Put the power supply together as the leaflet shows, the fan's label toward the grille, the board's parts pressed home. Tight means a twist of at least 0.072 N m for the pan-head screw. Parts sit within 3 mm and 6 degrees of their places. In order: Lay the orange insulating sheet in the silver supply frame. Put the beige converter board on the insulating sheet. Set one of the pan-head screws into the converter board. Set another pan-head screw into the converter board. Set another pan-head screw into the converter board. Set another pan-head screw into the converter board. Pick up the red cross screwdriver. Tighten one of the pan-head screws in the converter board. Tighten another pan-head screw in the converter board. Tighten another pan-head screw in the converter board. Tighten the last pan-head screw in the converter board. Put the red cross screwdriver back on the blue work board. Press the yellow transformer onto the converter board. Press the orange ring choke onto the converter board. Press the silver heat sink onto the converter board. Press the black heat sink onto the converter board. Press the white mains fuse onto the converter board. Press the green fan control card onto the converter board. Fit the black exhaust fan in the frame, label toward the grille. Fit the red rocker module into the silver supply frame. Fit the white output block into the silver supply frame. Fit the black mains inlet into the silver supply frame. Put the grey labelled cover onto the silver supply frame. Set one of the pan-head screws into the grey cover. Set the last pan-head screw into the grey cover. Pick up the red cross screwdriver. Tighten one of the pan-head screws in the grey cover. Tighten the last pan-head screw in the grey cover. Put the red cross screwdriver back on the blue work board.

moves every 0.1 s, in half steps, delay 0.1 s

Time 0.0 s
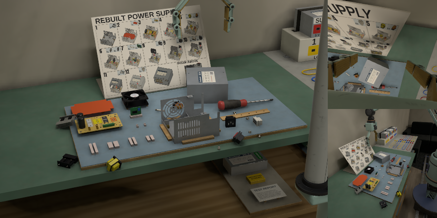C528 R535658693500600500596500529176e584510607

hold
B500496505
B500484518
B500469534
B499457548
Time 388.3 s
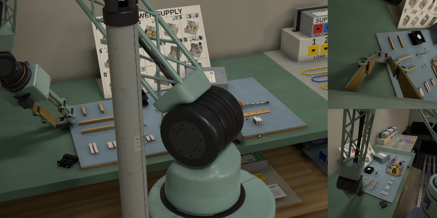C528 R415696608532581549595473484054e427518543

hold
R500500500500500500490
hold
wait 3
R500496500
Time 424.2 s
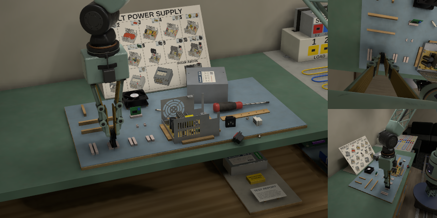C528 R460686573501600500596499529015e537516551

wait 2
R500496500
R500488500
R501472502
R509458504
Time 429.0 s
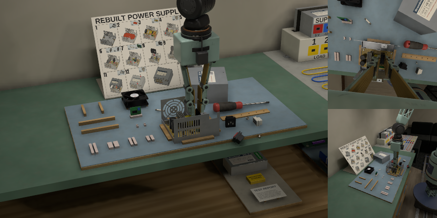C528 R524686600500600500596500528015e571498568

R500510500
R500500500500500500510
R499498498500500500508
hold
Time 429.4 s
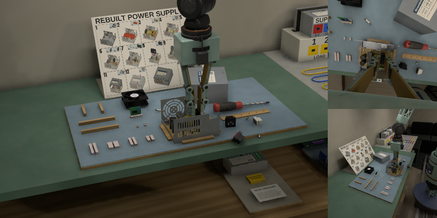C528 R524686600499600500596501528019e572498568

R500498500
hold
hold
hold
R500496500
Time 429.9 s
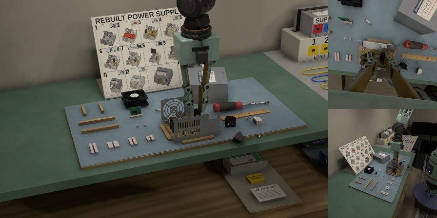C528 R524685600500600500596500528023e572498568

R500490500
R500474500
R494458506500504500508
R470444528500520500500
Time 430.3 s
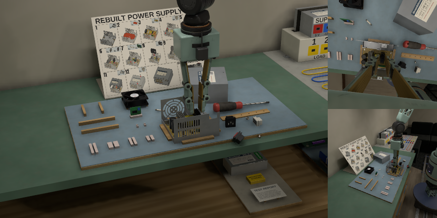C528 R524680600499600500596500527023e576495565

R441440554499538498520
R421454572499546498500
R415482578500546500500
R417518577500544500500
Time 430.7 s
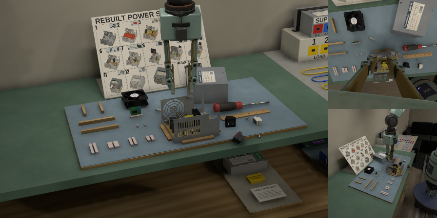C528 R508670614501600500600499496043e572498569

R425550570501540502500
R441578554504532502500
R462590535504524502500
R479574519505516504500
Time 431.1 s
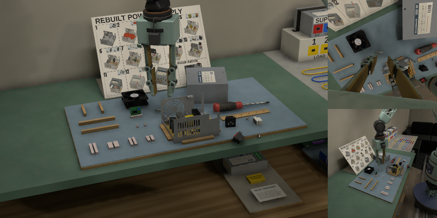C528 R496684626502600499596498471043e557511581

R490550510505508504500
R497522502
R500510500
R500502500501500502500
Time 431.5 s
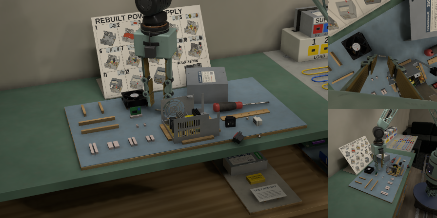C528 R494691627501600500595499468043e554515583

R500500500
hold
hold
hold
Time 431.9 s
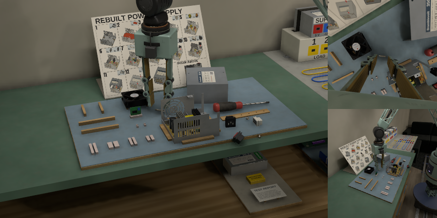C528 R494691627500600500595500468043e554514583

hold
R500514500500502500500
R499528503
R499530503
R501520502
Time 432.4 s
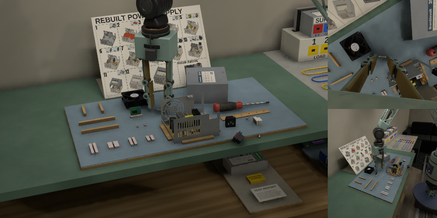C528 R494695627500600500594500467043e552517585

hold
R500504500
hold
R500500500500500500484
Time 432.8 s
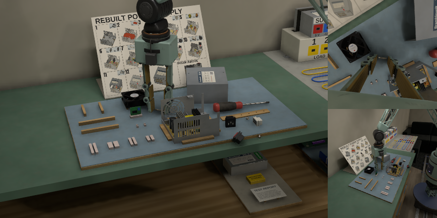C528 R494696627500600500594500467043e552518586

hold
hold
hold
hold
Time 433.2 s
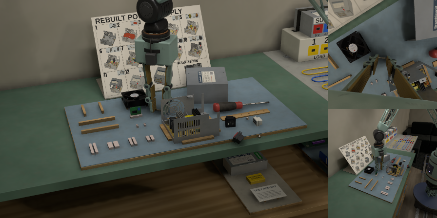C528 R494696628500600500594500467031e552518586

R500500500500500500495
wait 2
R500496500
R499484498
R502454495499496498500
R505422485498492497500
